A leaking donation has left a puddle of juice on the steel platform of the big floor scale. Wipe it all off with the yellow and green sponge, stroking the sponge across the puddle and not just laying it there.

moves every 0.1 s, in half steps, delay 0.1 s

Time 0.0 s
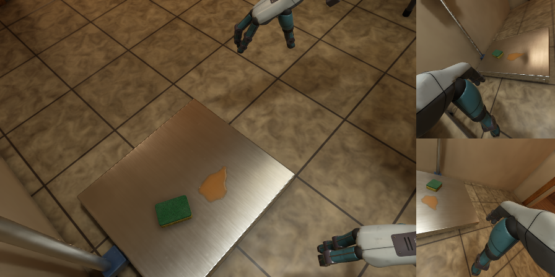C560 R530647414501600500400501497119t521486652i530630654m506630655e659620460 L565659277499600500600501502119t521513652i530370654m506370654e704610255

hold
R500506500e501508496 L500506500
R500522500e504524488 L500520500e499514494
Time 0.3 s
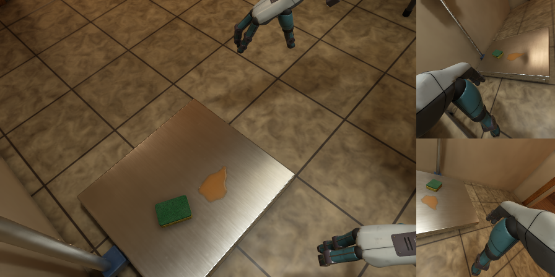C560 R530648414500600500400500497119t521486652i530630654m506630655e659620459 L565659277499600500600501502119t521513652i530370654m506370654e704610255

R500540500e505540483 L500538500e498526490
R500548500e505548483 L500548500e497532491
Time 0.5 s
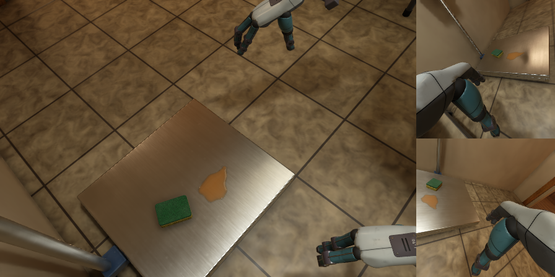C560 R530651414501600500400501497119t521486652i530630654m506630655e659622459 L565662277499600500600501502119t521513652i530370654m506370654e704611255

R500550500e504548484 L500552500e499534494
R500546500e504544484 L500546500e499532496
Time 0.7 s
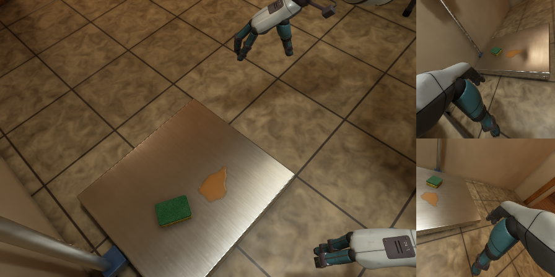C560 R530658414501600500400501497119t521486652i530630654m506630655e660630456 L565669277499600500600501502119t521513652i530370654m506370654e703616254

R498540500e504540486 L500540500e499530496
R500528500e502536488 L500530500e499526496
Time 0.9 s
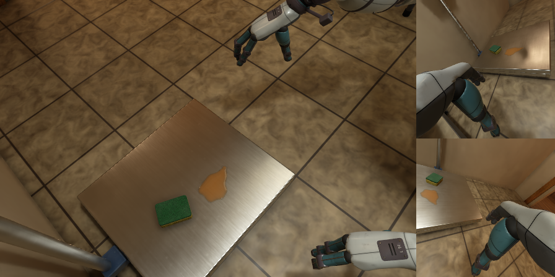C560 R530661414501600500400501497119t521486652i530630654m506630655e660632455 L565672277499600500600501502119t521513652i530370654m506370654e703618253

R502516500e502524490 L500516500e499516494
Re501510492 L500504500
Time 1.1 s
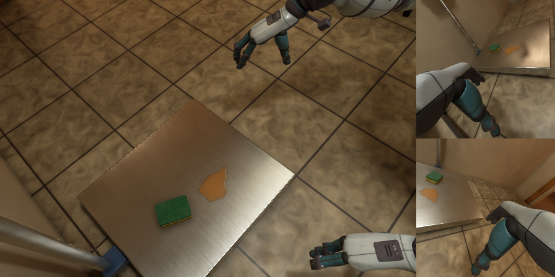C560 R530664414501600500400501497119t521486652i530630654m506630655e661636454 L565675277499600500600501502119t521513652i530370654m506370654e703621253

hold
hold
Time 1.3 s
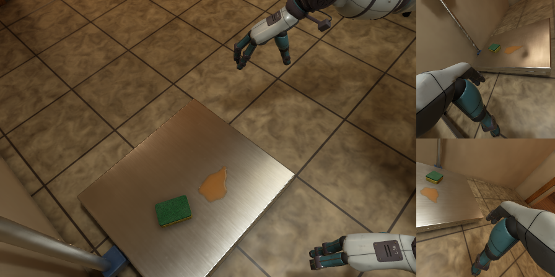C560 R530664414500600500400500497119t521486652i530630654m506630655e661637453 L565675277499600500600501502119t521513652i530370654m506370654e703622252

hold
R487504480503486505500t500501500i500499500m500499500
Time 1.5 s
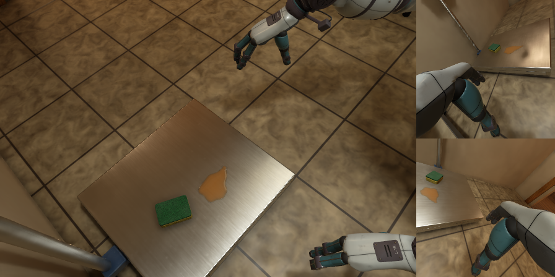C560 R530664414501600500400501497119t521486652i530630654m506630655e661637453 L565675277499600500600501502119t521513652i530370654m506370654e703622252

R472506459508472511500t500504501i500496501m500495500
R466508448510466514500t500504501i500495501
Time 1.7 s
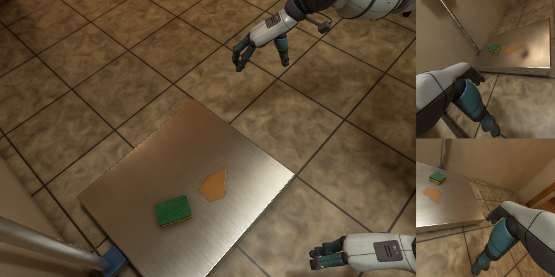C560 R527665410497600503401497487119t521488652i530628654m506629654e659637454 L565675277499600500600501502119t521513652i530370654m506370654e703622252

R462510444508466511500t500504501i500496501m500495500
R461512441508466511500t500506501i500497501m500501500
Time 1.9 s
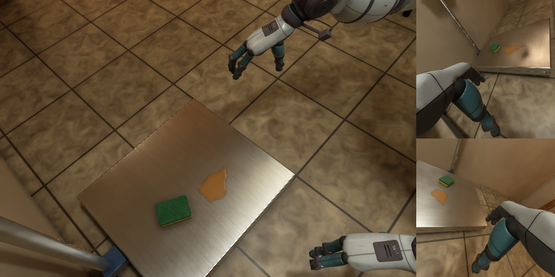C560 R524666406493600505403494478115t521490653i530625655m506626654e657636455 L565675277499600500600501502119t521513652i530370654m506370654e703622252

R459510439508466513500t500510502i500495501m500499500
R459510439508466513500t500502500i500499500
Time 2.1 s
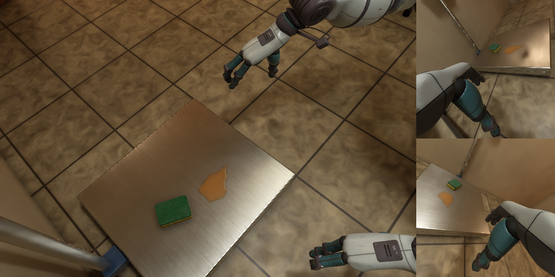C560 R520667399488599507406491466111t522494654i530623655m506626655e652636456 L565675277499600500600501502119t521513652i530370654m506370654e703622252

R459512439508466513500t500497499i500501499m500498500
R457512439506464513500t500495499
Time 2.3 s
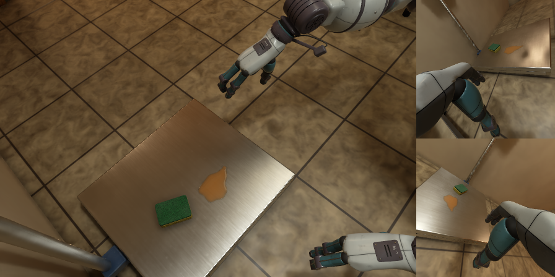C560 R515668393482598509412488454106t522496654i530621655m506625654e647635457 L565675277499600500600501502119t521513652i530370654m506370654e703622253

R457510439506464513500m500499500
R459510441508466513500
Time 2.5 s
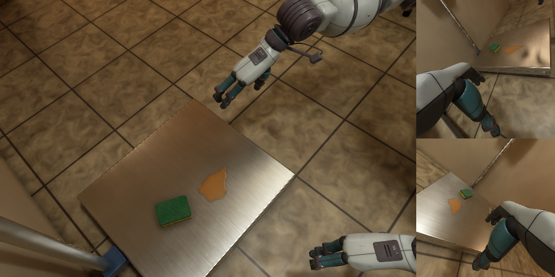C560 R511669386476597509419486442111t521493653i530623655m506624654e641634457 L565675277499600500600501502119t521513652i530370654m506370654e703622252

R459512441508466513500
R459514441506466513500
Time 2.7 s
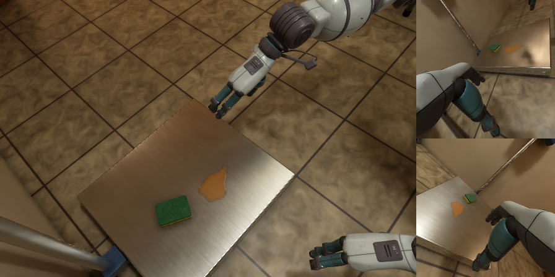C560 R506670380471595509428484432111t521492653i530623654m506624654e635633458 L565675277499600500600501502119t521513652i530370654m506370654e703622253

R459514441506466513500
R459514441508464513500
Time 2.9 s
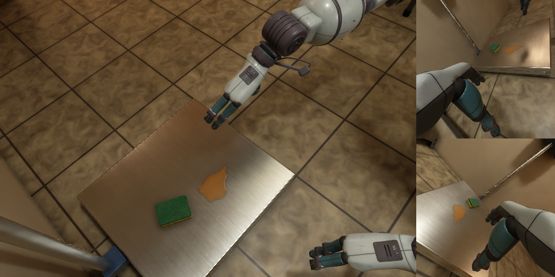C560 R501672372464593507440483422111t521492653i530623654m506624654e625630458 L565675277499600500600501502119t521513652i530370654m506370654e703622253

R457514441508464511500
R457514441508466511500
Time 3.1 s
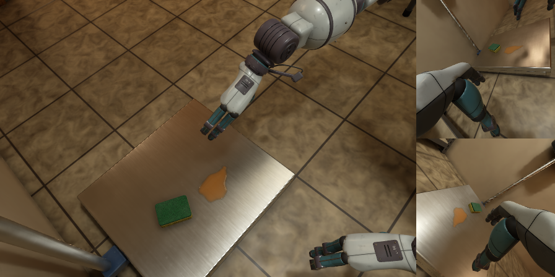C560 R496674365459591506452484414111t521492653i530623654m506624654e617627457 L565675277499600500600501502119t521513652i530370654m506370654e703622253

R457514441506466513500
R459516441506464513500
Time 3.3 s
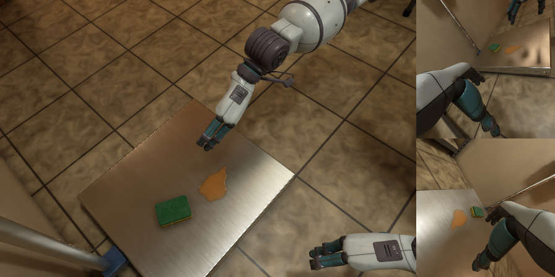C560 R491675358454589503464484408111t521492653i530623654m506624654e609624456 L565675277499600500600501502119t521513652i530370654m506370654e703622253

R458518443508464511500
R458518443508466511500
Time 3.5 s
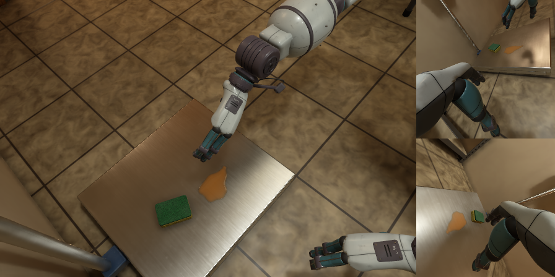C560 R487677352450586500477486404111t521492653i530623654m506624654e600620454 L565675277499600500600501502119t521513652i530370654m506370654e703622253

R456516443508466511500
R457518441508466511500
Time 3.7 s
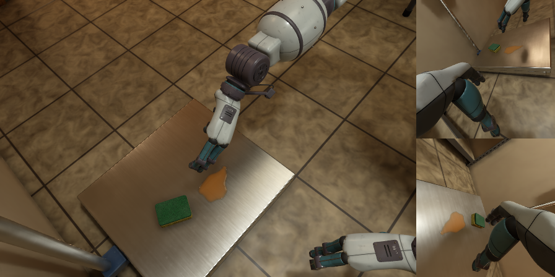C560 R483678347447585497486488402111t521492653i530623654m506624654e596618453 L565675277499600500600501502119t521513652i530370654m506370654e703622253

R458518443508466511500
R462520447508466511500e439468448
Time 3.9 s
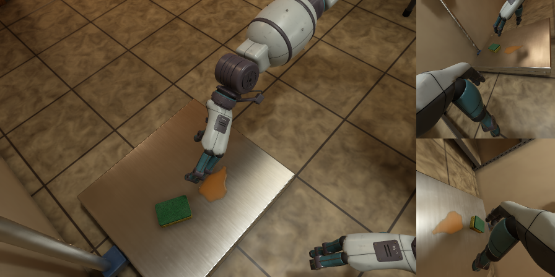C560 R479680341444582493499491400111t521492653i530623654m506624654e588613449 L565675277499600500600501502119t521513652i530370654m506370654e703622253

R463518452508466513500e451476440
R467518454508464511500
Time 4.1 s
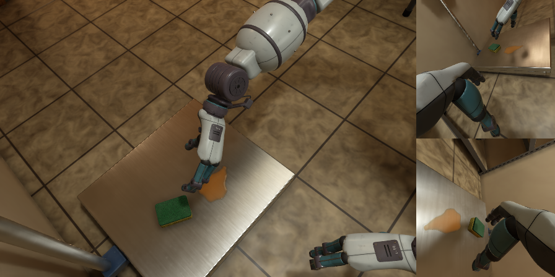C560 R473683334440579487516495401111t521492653i530623654m506624654e579609440 L565675277499600500600501502119t521513652i530370654m506370654e703622253

R470516461508468511500
R478512470505480507500
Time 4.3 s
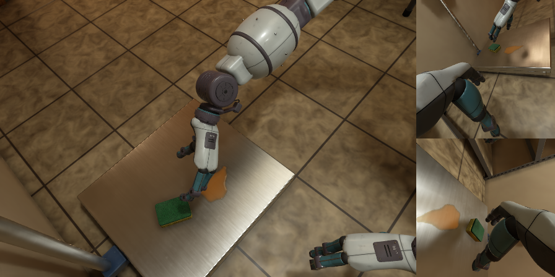C560 R471684330440578483525498403111t521492653i530623654m506624654e576608436 L565675277499600500600501502119t521513652i530370654m506370654e703622253

R487508480
R493502491
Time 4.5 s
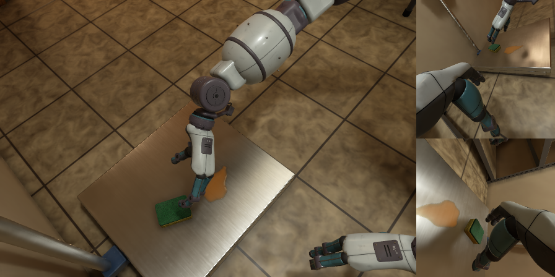C560 R469685327439577480531500405111t521492653i530623654m506624654e574607430 L565675277499600500600501502119t521513652i530370654m506370654e703622253

hold
R500502502
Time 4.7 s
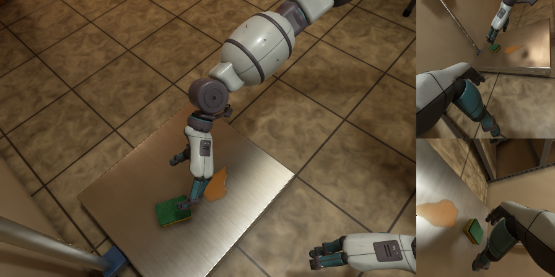C560 R468685326439577480531500405111t521492653i530623654m506624654e574607428 L565675277499600500600501502119t521513652i530370654m506370654e703622253

hold
R499502494t500502500i500498500m500498500
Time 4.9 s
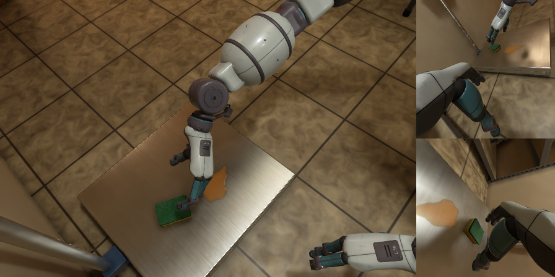C560 R468686326439577480531500405111t521492653i530623654m506624654e574607428 L565675277499600500600501502119t521513652i530370654m506370654e703622253

R495516469t500506500i500494500m500495500
R489536444t500509500i500491500m500492500
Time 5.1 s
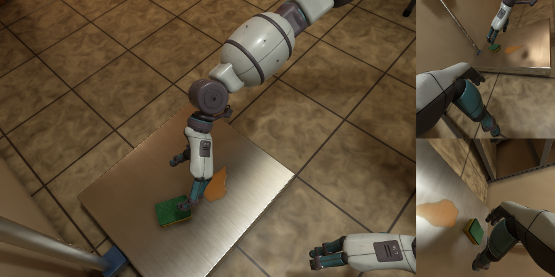C560 R468686325439577480531500405108t521494653i530622655m506623654e574607427 L565675277499600500600501502119t521513652i530370654m506370654e703622252

R489554438t500510500i500490500m500490500
R491562452t500510500i500490500m500489500 L500500500
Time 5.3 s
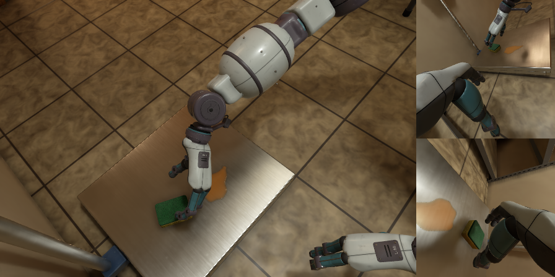C560 R467691319439577480531500405096t522500653i530616655m506617654e573607419 L565675277499600500600501502119t521513652i530370654m506370654e703622253

R496560471t500510500i500490500m500489500
R498552486t500511500i500489500m500489500e496490435
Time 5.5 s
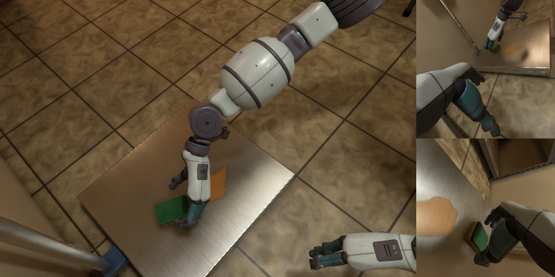C560 R466699314439577480531500405080t522507653i530607655m506608654e573607404 L565675277499600500600501502119t521513652i530370654m506370654e703622253

R499530496t500510500i500489500m500489500e493490467
Rt500510500i500490500m500489500
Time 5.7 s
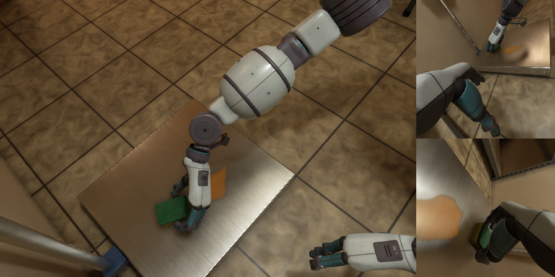C560 R466702313439577480531500405067t522514653i530600655m506601655e572606399 L565676277499600500600501502119t521513652i530370654m506370654e703622252

R502500500t500508500i500495500m500495500
Rt500502500i500496500m500496500
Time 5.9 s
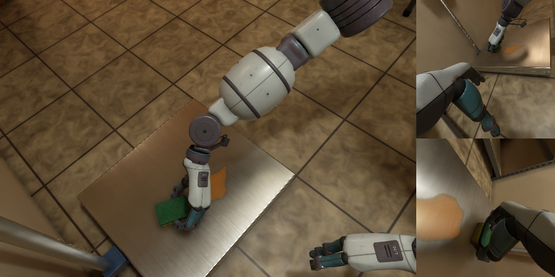C560 R466702313439577480531500405059t522517653i530597655m506597655e572605399 L565675277499600500600501502119t521513652i530370654m506370654e703622252

R500502500t500503500
Rt500504500
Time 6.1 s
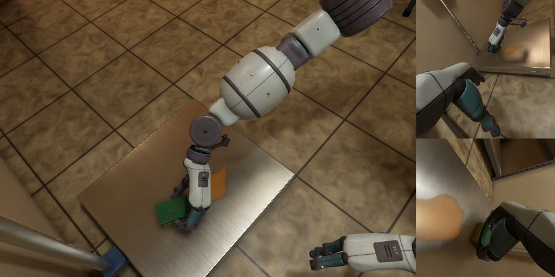C560 R466702313439577480531500405058t522518654i530596655m506596655e572606400 L565675277499600500600501502119t521513652i530370654m506370654e703622252

Rt500502500
Rt500508499i500495499m500497499
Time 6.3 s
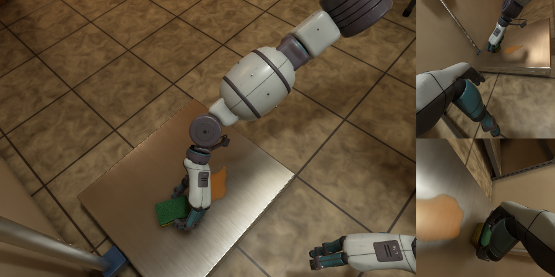C560 R466702313439577480531500405057t521518654i530595655m506595655e572606399 L565675277499600500600501502119t521513652i530370654m506370654e703622252

Rt501513498i500491499m500495499
R500498502t501515498i500490499m500494499
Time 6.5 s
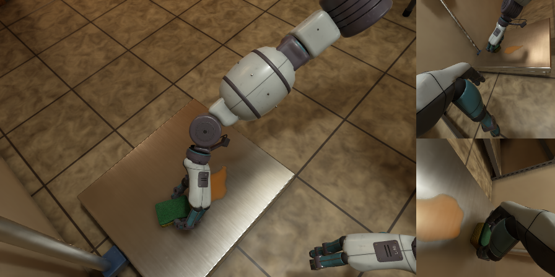C560 R466702313439577480531500405054t521520653i530594654m506594654e572606399 L565675277499600500600501502119t521513652i530370654m506370654e703622252

R505488507t501513498i500491499m500494499
R512480514t500508499
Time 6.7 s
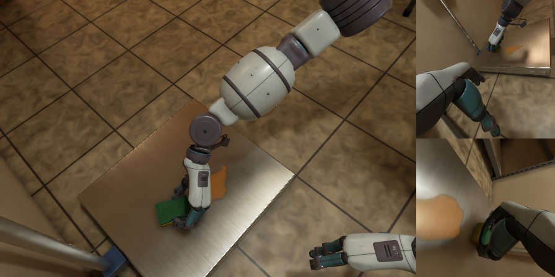C560 R466702313439577480531500405045t522526653i530590654m506591654e572606400 L565675277499600500600501502119t521513652i530370654m506370654e703622252

R523482524t500505500i500495500m500497500
R528488529t500502500i500497500
